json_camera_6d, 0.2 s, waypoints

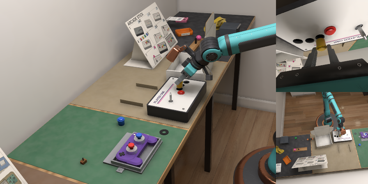R 192 -55 1534, -50 55 67, -48 47 -74, 32. Base. Camera 1680, -8 -87 -49
{"arm": {"position": [0.192, -0.055, 1.534], "rotation": [0.720, 0.693, -0.032, -0.484, 0.468, -0.739], "gripper": 0.032}, "base": [0.000, 0.000, 0.000]}

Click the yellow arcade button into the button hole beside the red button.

{"arm": {"position": [0.193, -0.050, 1.536], "rotation": [0.720, 0.694, -0.032, -0.484, 0.468, -0.739], "gripper": 0.028}, "base": [0.000, 0.000, 0.000]}
